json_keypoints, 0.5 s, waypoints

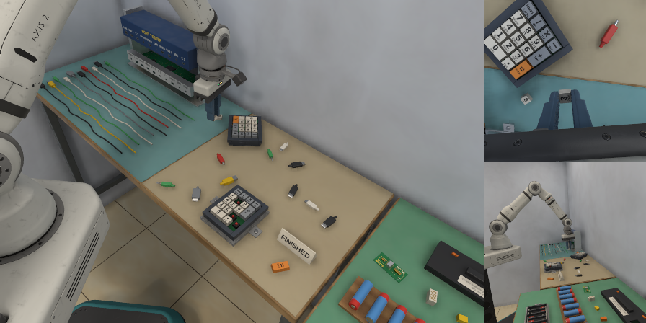R 523 -281 902, 0 0 -100, -90 43 0, 16. Base. Camera -259 -408 1479, 72 3 -69, 9 -100 4
{"arm": {"points": [523.1, -281.7, 1022.0, 539.7, -289.0, 902.1, 507.1, -273.6, 902.0]}, "base": [0.0, 0.0, 0.000]}

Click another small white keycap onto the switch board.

{"arm": {"points": [334.1, -338.4, 1022.8, 346.8, -346.7, 902.7, 320.1, -328.9, 902.9]}}
